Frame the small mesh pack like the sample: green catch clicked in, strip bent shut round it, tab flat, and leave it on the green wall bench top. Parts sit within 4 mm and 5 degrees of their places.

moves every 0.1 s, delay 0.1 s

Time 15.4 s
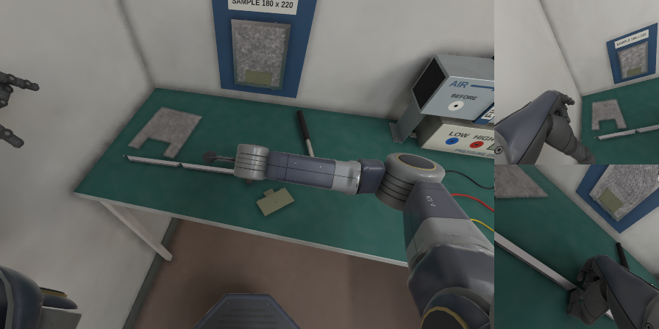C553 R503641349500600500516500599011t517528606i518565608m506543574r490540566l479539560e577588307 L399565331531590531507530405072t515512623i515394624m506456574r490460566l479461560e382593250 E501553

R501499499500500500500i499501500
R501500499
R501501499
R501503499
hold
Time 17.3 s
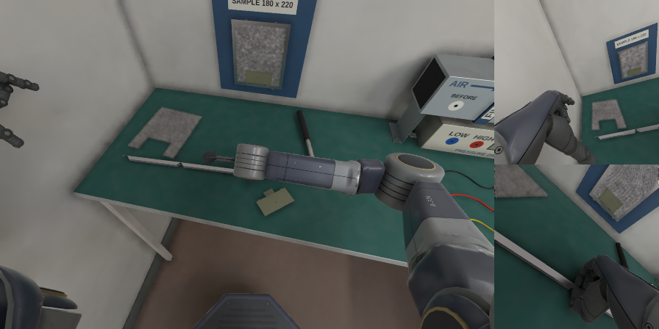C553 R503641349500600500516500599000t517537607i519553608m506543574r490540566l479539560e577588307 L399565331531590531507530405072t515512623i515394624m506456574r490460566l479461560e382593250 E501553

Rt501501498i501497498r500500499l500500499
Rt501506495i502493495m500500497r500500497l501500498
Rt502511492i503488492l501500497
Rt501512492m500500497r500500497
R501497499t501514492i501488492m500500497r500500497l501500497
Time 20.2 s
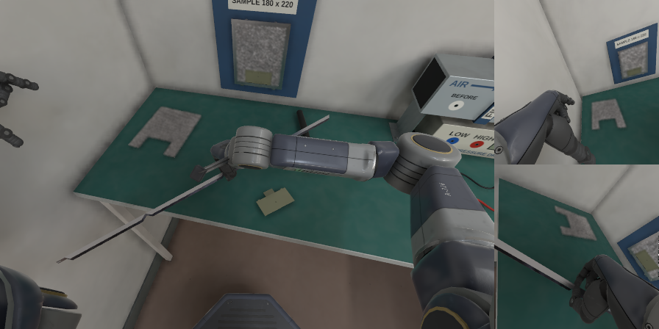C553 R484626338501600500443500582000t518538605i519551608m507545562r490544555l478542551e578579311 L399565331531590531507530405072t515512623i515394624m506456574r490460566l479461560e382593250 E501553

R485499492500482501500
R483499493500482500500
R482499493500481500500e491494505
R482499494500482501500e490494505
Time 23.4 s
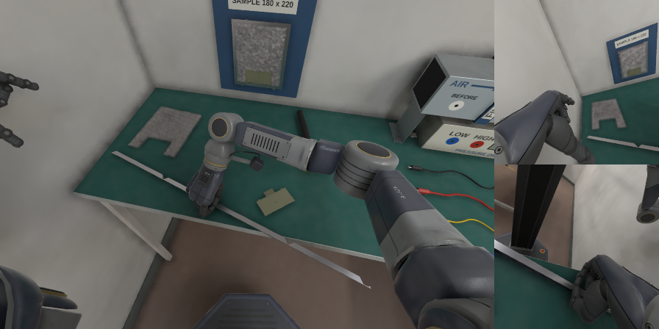C553 R476641320500600500445500417000t517538606i520550607m507545562r490544555l478542551e557586312 L399565331531590531507530405072t515512623i515394624m506456574r490460566l479461560e382593250 E501553

hold
Rt501506497i501493496
Rt500500501i500499500
R501499499t500498500i499502500
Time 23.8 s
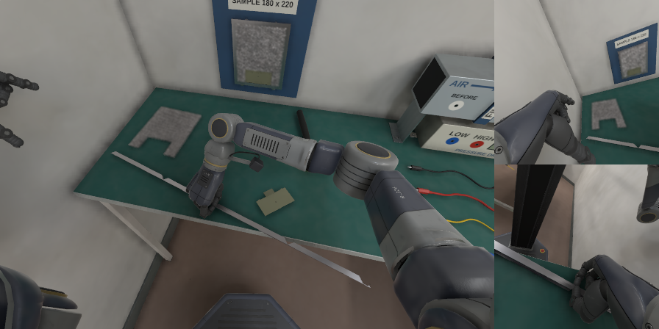C553 R476641320500600500445500417000t518538606i521550608m507545562r490544555l478542551e557586312 L399565331531590531507530405072t515512623i515394624m506456574r490460566l479461560e382593250 E501553

R501497499t500497500i499503500
R501494499t500496500i499504500
R500490500t500500499i499500500
R496485507501504501500t500493501i499510500m500499504r500499502l500499501
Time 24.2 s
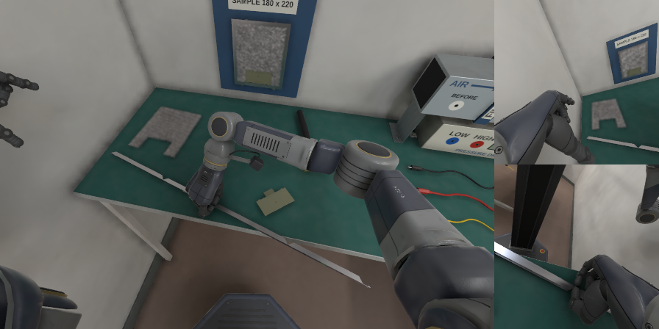C553 R476638320500600500445500417000t517535606i519554608m507545562r490544555l478542551e557585313 L399565331531590531507530405072t515512623i515394624m506456574r490460566l479461560e382593250 E501553

R491481514502508503500t499485501i498518500m500498507r500498506l501498505
R487479519503512504500t498480504i498522500m500500507r500498504l500499504
R485480522504515505500t498487501i498515500m500500506r500498506l501499506
R485485522506516507500t499495499m500500505r500499505e505494502
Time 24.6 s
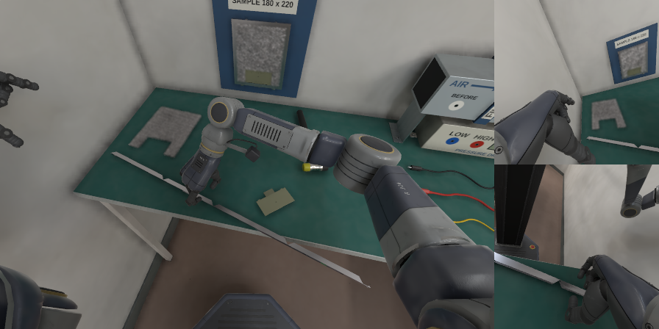C553 R470630329495600505431500428029t516516609i517576608m507544571r490541561l478540556e557582314 L399565331531590531507530405072t515512623i515394624m506456574r490460566l479461560e382593250 E501553

R487492519507516508500t499500498r500499505l501499504
R488496518508515508500t501500499r500500502l500500502
R488497518508515507500r500500501
R487497517507516507500
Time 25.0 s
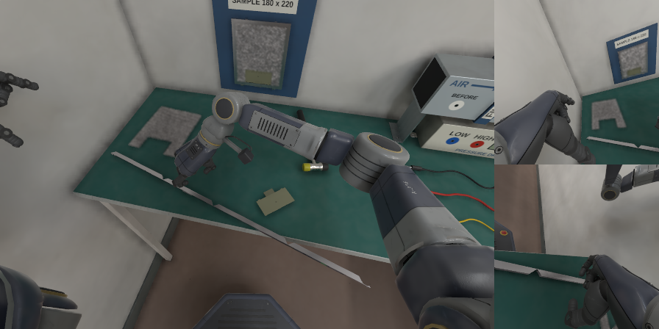C553 R464627338487597518416499446030t516516607i516578608m507543574r490540566l479539559e560582314 L399565331531590531507530405072t515512623i515394624m506456574r490460566l479461560e382593250 E501553

R486498518507516506500
R486498519507516505500
R485498519506516504500e493496502
R484499520505516503500e488491504
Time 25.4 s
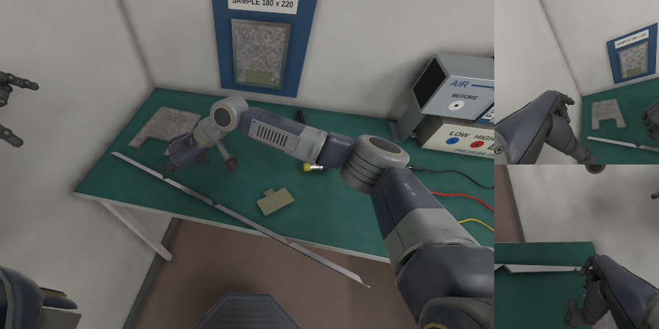C553 R457627348486594531405496468030t516516607i516578608m507543574r490540566l479539560e559582314 L399565331531590531507530405072t515512623i515394624m506456574r490460566l479461560e382593250 E501553

R483499522504517501500
R483501523504518500500
R482501523503518500500
R482501523503518499500
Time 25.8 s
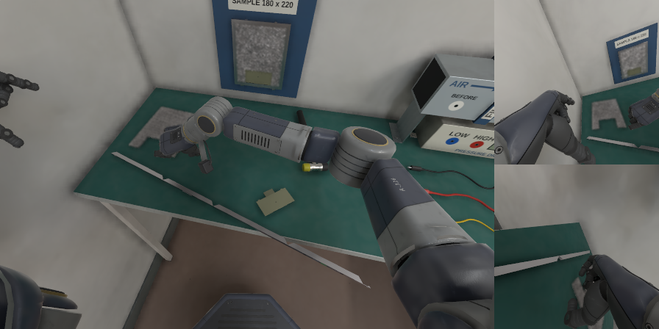C553 R449627358495592538400497495030t516516607i516578608m507543574r490540566l479539560e550578315 L399565331531590531507530405072t515512623i515394624m506456574r490460566l479461560e382593250 E501553

R482501524503518498500
R482502524502518498500
R483502522502517498500
R487501518502513499500
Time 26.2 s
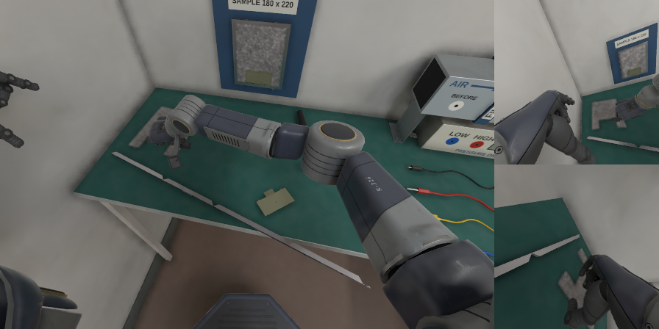C553 R441628370508591540402499521030t516516607i516578608m507543574r490540566l479539560e534574314 L399565331531590531507530405072t515512623i515394624m506456574r490460566l479461560e382593250 E501553

R492501512501509499500
R497500506501505499500
hold
hold
